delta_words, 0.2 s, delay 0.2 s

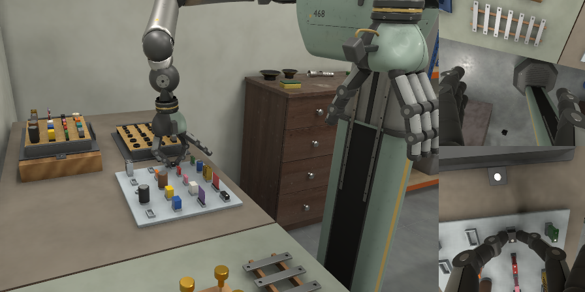R -118 412 919, 7 100 3, 91 -8 41, 9, tips 0 -14 145, 23 102 129, 0 13 147, -23 103 129. L 228 161 491, 1 100 0, -55 1 84, 126, tips 0 76 145, 23 -74 147, 0 -74 147, -23 -74 147. Base. Camera 433, 1 37 93, 100 -3 0

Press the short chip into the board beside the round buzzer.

R left 1 up 11 close 9t500530482i500494505m500458468r500494505 L right 0 B500500500
